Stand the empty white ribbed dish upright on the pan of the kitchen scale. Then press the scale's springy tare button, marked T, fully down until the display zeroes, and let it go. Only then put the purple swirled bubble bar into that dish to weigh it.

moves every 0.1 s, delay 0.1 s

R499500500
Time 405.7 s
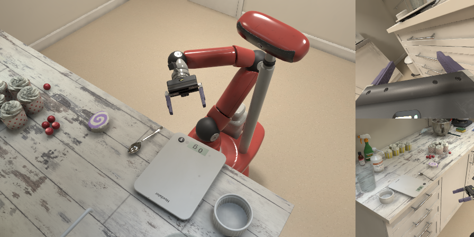C550 R510693424516517403403519487110e585697497

R499498500
R499492500e500492500
R499484500e500483500
R499477500e500477500
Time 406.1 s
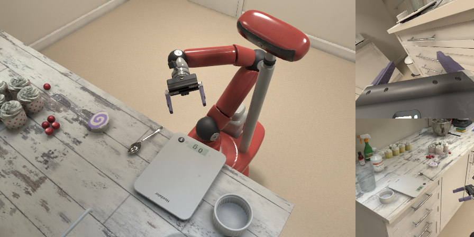C550 R510690424516517403403519487110e585694496

R499473500e499477500
R499474499e499478500
R498478499e500479500
R498480500e500479500
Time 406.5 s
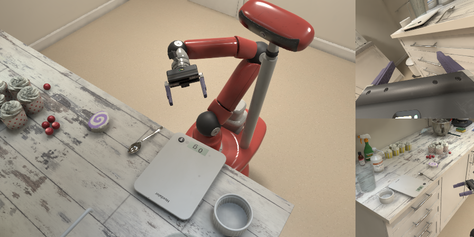C550 R510679424516517403403519487110e584684496

R499479500e500479500
R499479500e500479500
R499481500e501480500
R499487500e501481501
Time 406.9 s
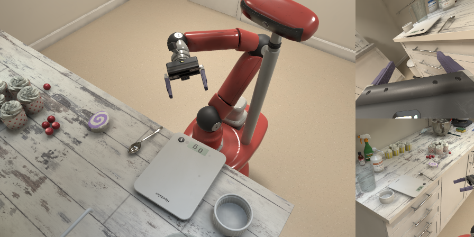C550 R510670424516517403403519487110e584675496

hold
hold
R498500500
hold
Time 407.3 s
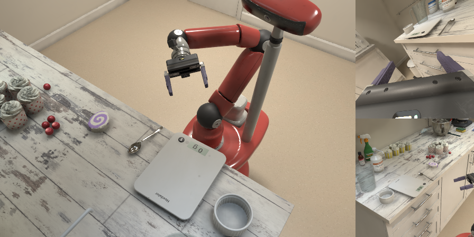C550 R510669424516517403403519487110e585673497

hold
R502495488503499501500
R504491476505498502500
R506488463508498503500
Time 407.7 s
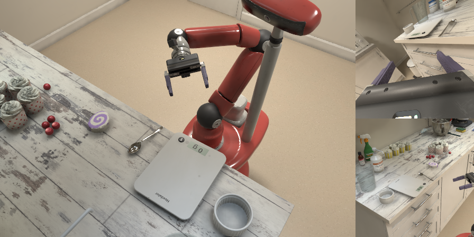C550 R511667419517521404403518486110e584671495

R508487457509498504500
R509487452510497505500
R509488451510497505500
R508490451511497504500
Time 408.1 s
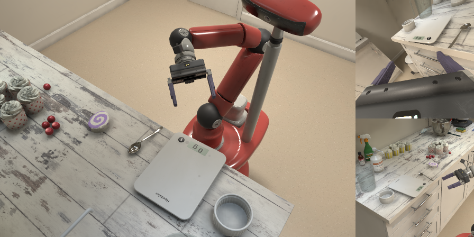C550 R516662400519536409402513485110e579666489

R509491451510497504500
R508491451510497505500
R509492451510497505500
R509492451510497504500
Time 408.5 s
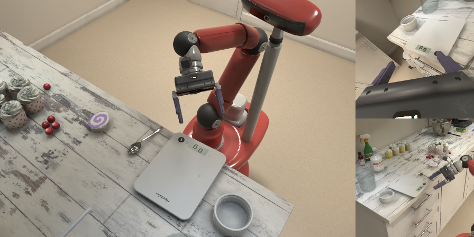C550 R520658379520551417402509482110e570660480

R509492451510497504500
R509492451510497505500
R509493451510497505500
R509493452510497505500
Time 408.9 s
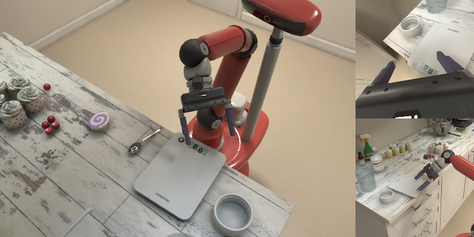C550 R525656358519565427402505478110e555654467

R509493452510497504500
R508492456509497504500
R508491460507497504500
R508494462506497504500
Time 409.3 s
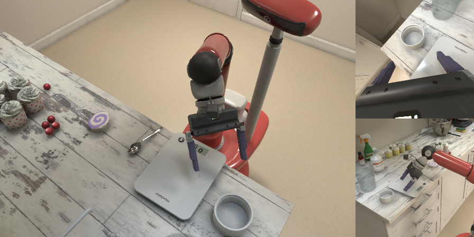C550 R529653339518576438403502474110e529653449

R507500461506498503500
R506507467505499502500
R505510479
R503506492500500501500
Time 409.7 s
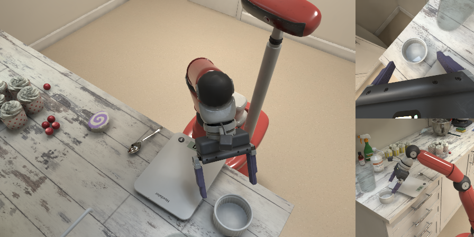C550 R532655324517581444404501472110e520661428

hold
R499500500
hold
hold
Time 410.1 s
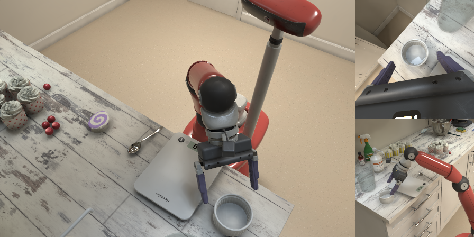C550 R532656324517581443404500473110e520661427

hold
R500499502
R500498503
hold
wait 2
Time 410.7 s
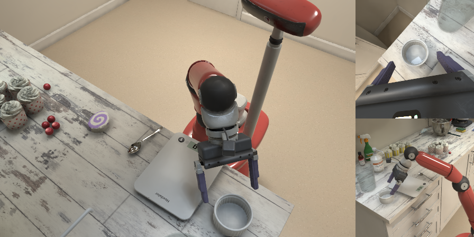C550 R532656324517581443404500473110e520661427

R502509495
R504518488
R505524484
R505523485500500501500
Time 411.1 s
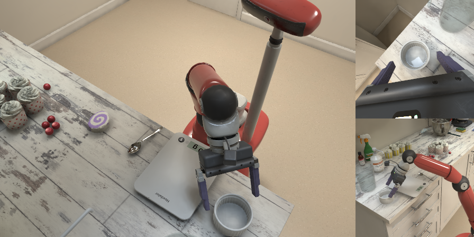C550 R533662320516581443404500473110e520661427

R504518488
R503512492
R501506496
hold
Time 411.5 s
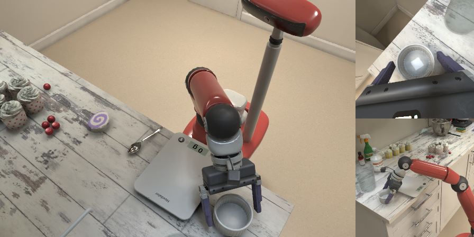C550 R535668315516581444404500473110e520661426

hold
R500499502500500500469
hold
hold
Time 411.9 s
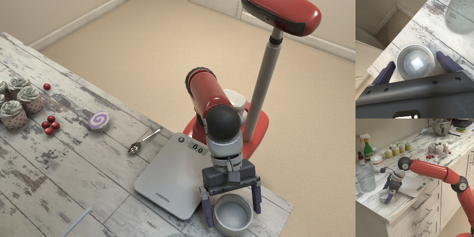C550 R535668315516581444404500473088e520661426

hold
hold
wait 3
R497487506
R493476511500501500500
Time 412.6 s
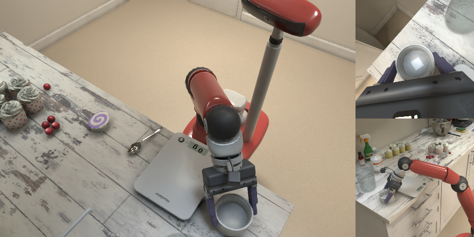C550 R534667316516581444404500473088e520662425

R484470519500503500500
R475472526500506500500
R465482531500509500500
R460493533500511500500e497487536
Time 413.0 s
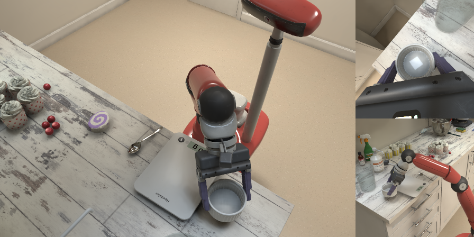C550 R527657324512581443402500478088e520660430

R458501532500511500500e500488538
R460502530500510500500
R466505527500508500500
R472507523500506500500
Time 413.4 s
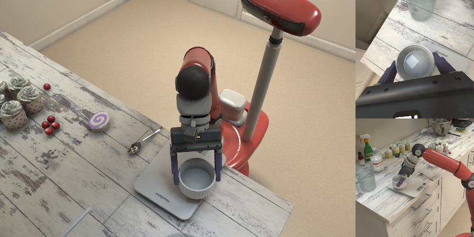C550 R509658336504581442400500493088e522655445

R479511518500504500500
R486512513
R493510508
R498506504
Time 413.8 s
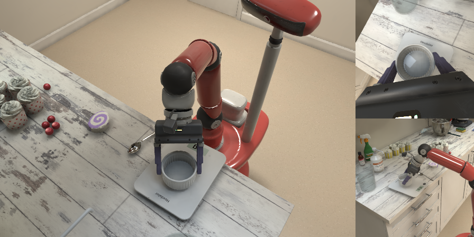C550 R501663342501581442400500498088e527653451

R500503502
R499500501
hold
hold
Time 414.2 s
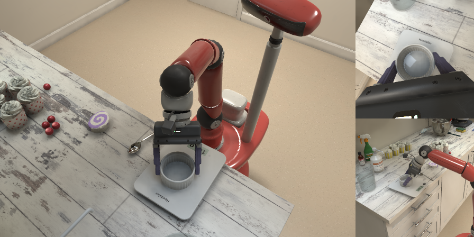C550 R501664342501581442400500498088e527653451

R500500501500500500522
hold
hold
hold
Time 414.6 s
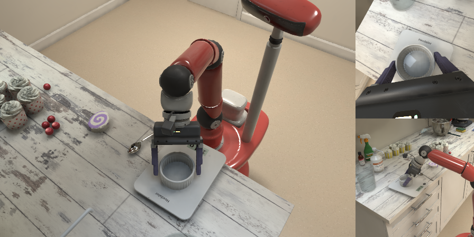C550 R501664342501581442400500498109e527653451

hold
hold
R500489510
R500479518
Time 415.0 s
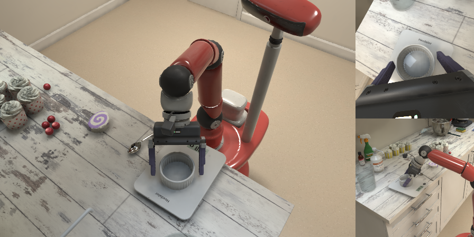C550 R501664342501581442400500498110e527653451

R500469527
R501468533502501500460
R503480538507502500460
R504497541513503499460
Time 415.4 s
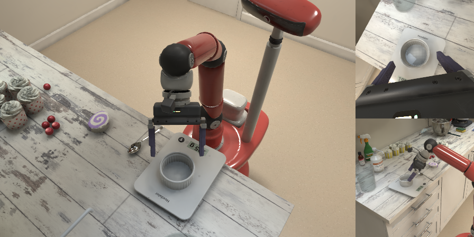C550 R502652356500584445400500499089e531653454

R505511540516504499460
R505518537516505499460
R504524527511503500460
R502527516507502500460
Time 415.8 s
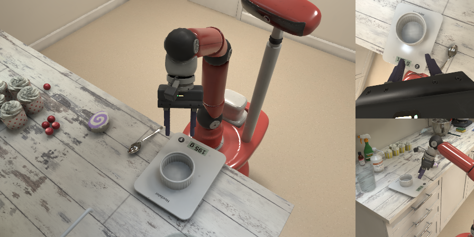C550 R503657369498592462400500505038e538652457

R501524508503501500468
R500518503
R499510502
hold
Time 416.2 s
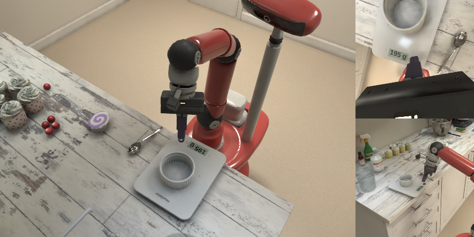C550 R504667372498594465400500506000e543652459

hold
hold
R500502500
R500505500501499500500
R500506500
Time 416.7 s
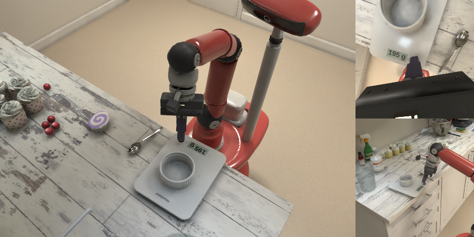C550 R504668372498594466400500506000e543652459

R500506500
R500505501
R500504501
hold
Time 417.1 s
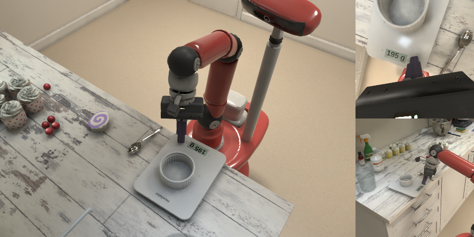C550 R504670372498594466400500505000e544652460

hold
R498492502
R494480503500501500540
R480475508498505501540
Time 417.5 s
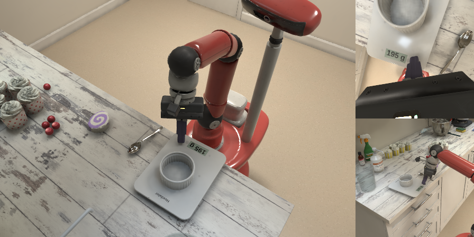C550 R503667372498594466400500505000e542652459

R467478515497508501540
R457485520496511501540
R453491521496513501540
R451495521496514502540
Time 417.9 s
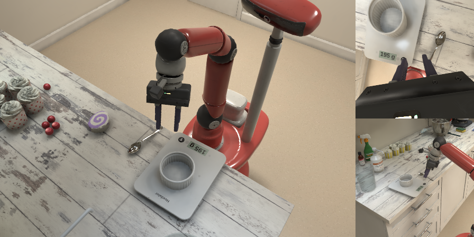C550 R489660378492592462402499518053e538652458

R451496521495513502527
R451496522495513502500
R452495522496514502500
R452495522496514502500
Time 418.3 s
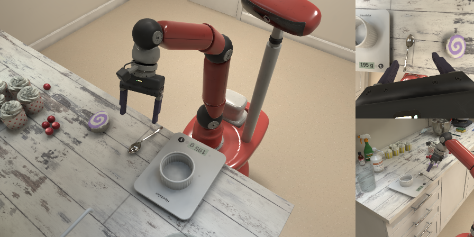C550 R466658387481589459408498539087e533652458

R452496522495513501500
R456500518496512501500
R461504513497510502500
R474508505498507501500
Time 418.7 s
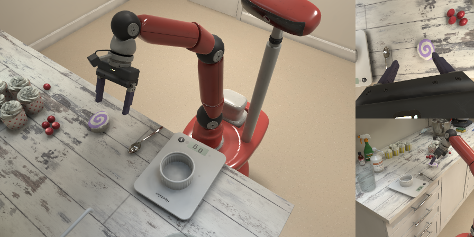C550 R447658394472586458416500555087e526653458

R486510500
R495507499
R499502500500500501500
hold
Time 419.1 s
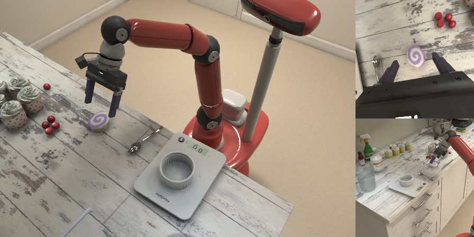C550 R443661394471586458418500557087e525653458

hold
hold
hold
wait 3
R498507497
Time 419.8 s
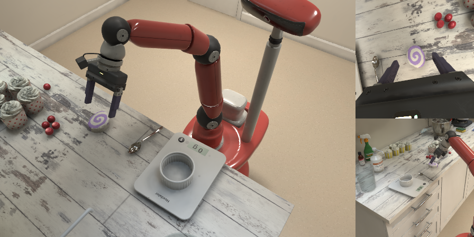C550 R443661394471586458418500557087e525653458

R496514494
R494518492
R495517493499501500500
R496514494
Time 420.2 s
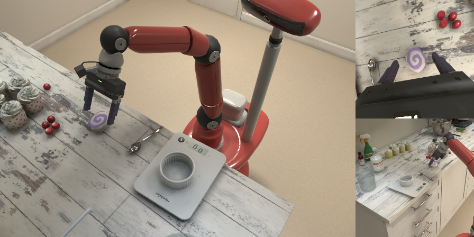C550 R441668390471586458418500557087e526653457

R497509496
R498504498
hold
hold
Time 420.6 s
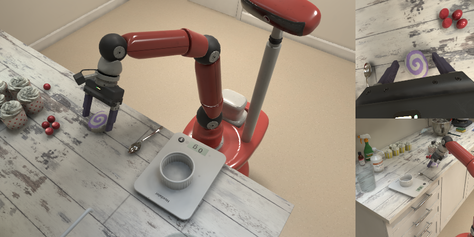C550 R440670389470586458418500558087e525653457

R500500501500500500465
R500500501
hold
hold
hold
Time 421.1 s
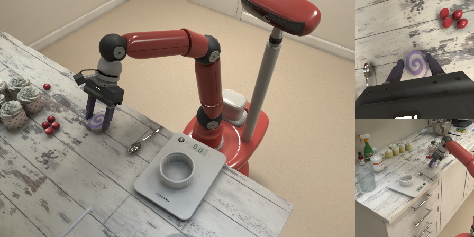C550 R440670389470586458418500558059e525653457

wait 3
R504485498500499500500
R509472494500497500500
R520466485500494500500
R531469476500491500500
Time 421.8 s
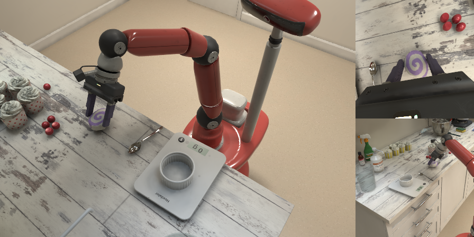C550 R443663387472586457417500555059e522653456

R541476469500488500500
R545485466499487500500
R546490464499486500500
R547490464500485500500e495502493
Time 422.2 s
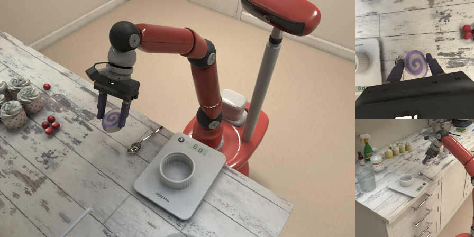C550 R460655373479586453409500540059e522654453

R547491464500485500500
R545491466499486500500
R546493465499486500500
R545496465500487499500
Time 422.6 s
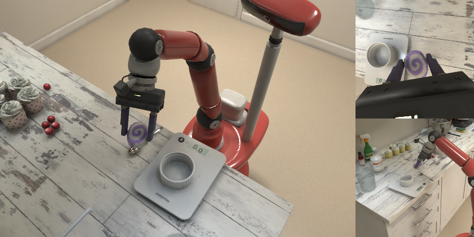C550 R480651358489586449402499520059e519655447

R543498467500489499500
R540500470500491500500
R531502478499495500500
R519504486499498500500
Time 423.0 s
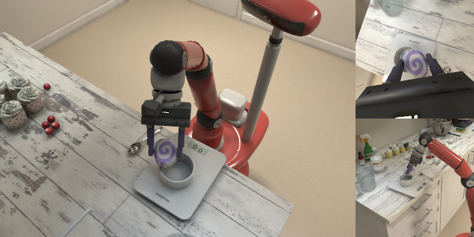C550 R498651344497586449400500505059e518657438

R508502495
hold
R500499501
hold
hold
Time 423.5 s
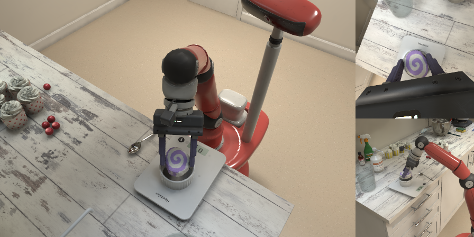C550 R501652342497586448400500505059e518657438

R500502501
R499505500500499499500
R499507500
R499508501500500500500
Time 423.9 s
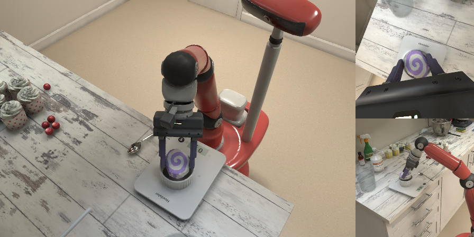C550 R501654341499586449400501504059e519657439

R500507502
R500506502
R499504502
R500501502
